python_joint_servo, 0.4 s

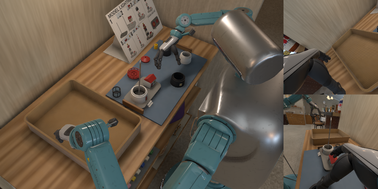R joints 84 69 -81 108 124 -57 -13, 421 -201 142, -43 35 -83, 64 77 0, 93, tips 16 -8 124, 21 100 125, 4 101 126. L joints 11 82 24 121 78 -83 28, 443 422 247, 0 0 -100, -100 0 0, 96, tips 15 12 123, 21 -106 124, 4 -106 125. Torso joints 252. Base. Camera 85 647 975, 32 -56 -77, -84 -53 4
right.servo_j([1.469, 1.203, -1.410, 1.890, 2.162, -0.995, -0.229])
right.gripper.move(0.093)
right.move_thumb(0.016, -0.008, 0.124)
right.move_index(0.021, 0.100, 0.125)
right.move_middle(0.004, 0.101, 0.126)
left.servo_j([0.199, 1.425, 0.415, 2.113, 1.361, -1.451, 0.482])
left.gripper.move(0.096)
left.move_thumb(0.015, 0.012, 0.123)
left.move_index(0.021, -0.106, 0.124)
left.move_middle(0.004, -0.106, 0.125)
torso.move(0.252)
base.move(0.000, 0.000, 0.000)

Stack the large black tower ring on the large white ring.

right.servo_j([1.326, 1.417, -1.443, 2.032, 2.165, -0.819, -0.289])
right.gripper.move(0.094)
right.move_thumb(0.015, -0.008, 0.124)
left.servo_j([0.199, 1.428, 0.414, 2.113, 1.360, -1.450, 0.483])
